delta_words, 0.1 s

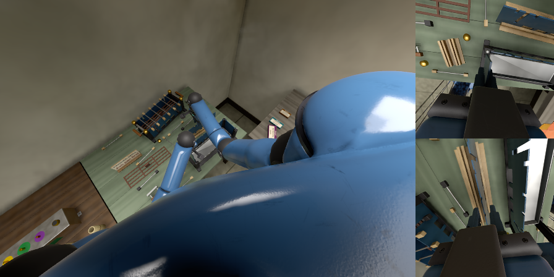R -68 788 497, -1 100 0, 63 0 -78, 24. L -113 756 276, -10 99 11, 75 0 66, 7. Base. Camera 930, 0 90 43, 100 0 0

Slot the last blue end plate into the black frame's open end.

R down 5 L right 1 down 9 near 3 tipaway 2 tipleft 2 close 6 B500500500
